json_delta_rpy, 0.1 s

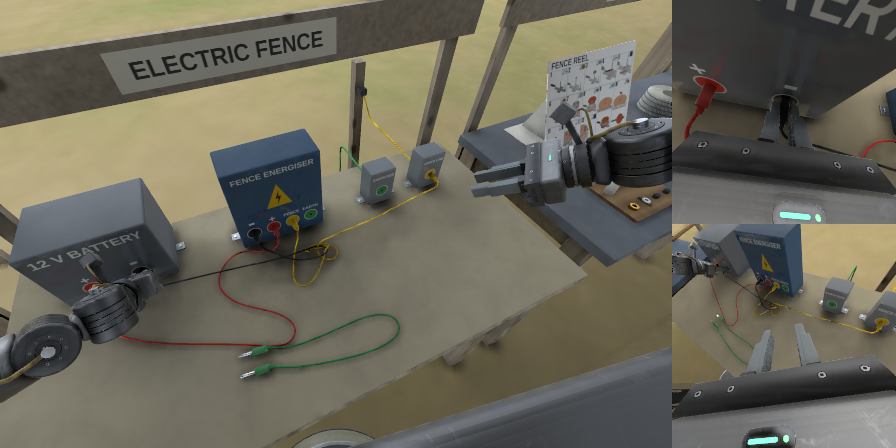R 461 -373 300, 50 65 -57, 79 -61 -1, 30. L 587 325 58, 76 15 -63, 18 -98 -1, 12. Base. Camera 125 -19 680, 62 -16 -77, -25 -97 0

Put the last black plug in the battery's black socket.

{"left": {"position": {"x": -0.3, "y": -0.2, "z": 0.0}, "grip": 0.28}}
